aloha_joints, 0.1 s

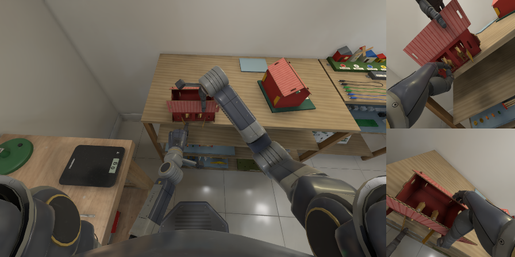R joints 7 43 -43 87 5 -86 38, 575 -44 1001, 5 0 -100, 100 0 5, 96, tips 16 -16 120, 21 114 119, 4 115 120, -12 114 117, -28 108 100. L joints 29 -21 -46 93 -71 -15 59, 462 47 855, 55 -3 -84, -83 8 -55, 0, tips 32 -78 95, 29 -110 121, 5 -40 64, -10 -38 59, -22 -37 54. Torso joints 662. Base. Head 0 58. Camera 101 0 1509, 53 0 -85, 0 -100 0
[0.502, -0.360, -0.796, 1.622, -1.237, -0.265, 1.024, 0.00, 0.032, -0.078, 0.095, 0.029, -0.110, 0.121, 0.005, -0.040, 0.064, -0.010, -0.038, 0.059, -0.022, -0.037, 0.054, 0.114, 0.745, -0.755, 1.517, 0.091, -1.508, 0.667, 1.00, 0.016, -0.016, 0.120, 0.021, 0.114, 0.119, 0.004, 0.115, 0.120, -0.012, 0.114, 0.117, -0.028, 0.108, 0.100, 0.662, 0.000, 0.000, 0.000, 0.001, 1.012]

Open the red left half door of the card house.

[0.355, -0.367, -0.613, 1.664, -1.025, -0.217, 0.835, 0.00, 0.032, -0.078, 0.095, 0.028, -0.106, 0.122, 0.005, -0.040, 0.064, -0.010, -0.037, 0.058, -0.022, -0.037, 0.054, 0.113, 0.744, -0.754, 1.505, 0.100, -1.511, 0.663, 1.00, 0.016, -0.016, 0.120, 0.021, 0.111, 0.120, 0.003, 0.111, 0.122, -0.012, 0.115, 0.117, -0.028, 0.108, 0.100, 0.662, 0.000, 0.000, 0.000, 0.002, 1.011]
